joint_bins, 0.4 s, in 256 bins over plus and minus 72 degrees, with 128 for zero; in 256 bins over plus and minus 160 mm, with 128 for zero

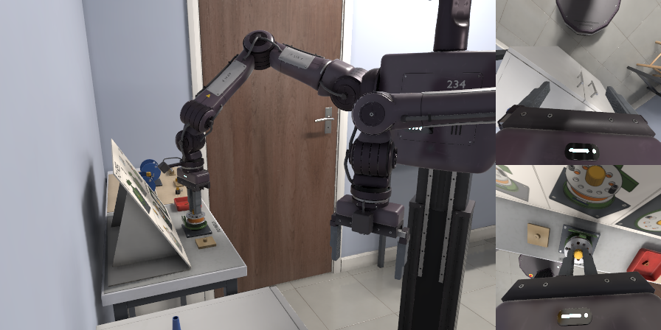R joints -13 115 -28 93 -46 22 -66, 343 -592 69, 0 0 -100, -26 -97 0, 16. L joints 94 6 -96 87 -84 4 172, 442 -45 115, 0 0 -100, 0 100 0, 110. Torso joints 761. Base. Camera 1081 155 486, -77 -57 -27, -59 81 -2

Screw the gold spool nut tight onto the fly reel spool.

142 116 129 125 110 120 199 0 128 128 128 128 128 128 128 255 128 128 128 128
